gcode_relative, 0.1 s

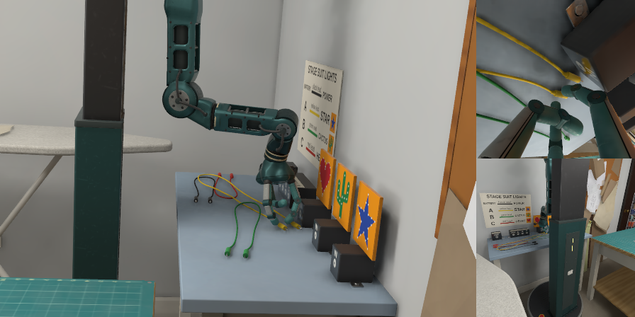R 333 -94 20, 10 -34 -93, 26 -90 36, 30, tips 0 30 107, 17 10 152, -17 10 152. Base. Camera -56 -1554 491, 18 96 -21, 98 -17 7

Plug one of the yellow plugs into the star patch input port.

G91 G1 X0.0 Y0.3 Z-1.7 A0.0 B0.0 C0.0 S29.2
